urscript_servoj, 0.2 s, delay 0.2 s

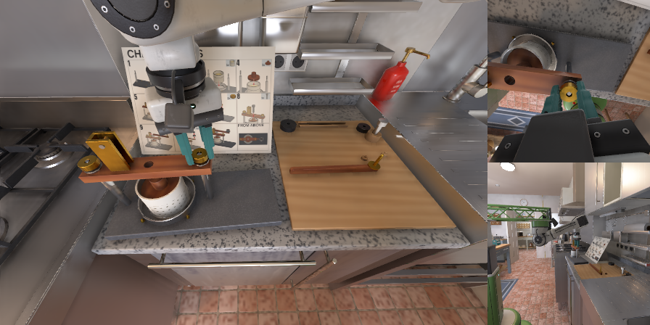R joints 27 112 -88 116 111 -82 78, 765 200 180, 0 0 -100, 17 -98 0, 27. Torso joints 359. Base. Head -14 48. Camera 519 176 410, 65 -16 -74, -24 -97 0
servoj([0.4775, 1.9605, -1.5295, 2.0264, 1.9373, -1.4350, 1.3572])
rq_move(181)
set_torso([0.359])
set_base([0.000, 0.000, 0.0000])
set_head([-0.2452, 0.8365])

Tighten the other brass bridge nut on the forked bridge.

servoj([0.4790, 1.9626, -1.5294, 2.0274, 1.9386, -1.4367, 2.2650])
rq_move(194)
set_base([0.000, 0.000, -0.0003])
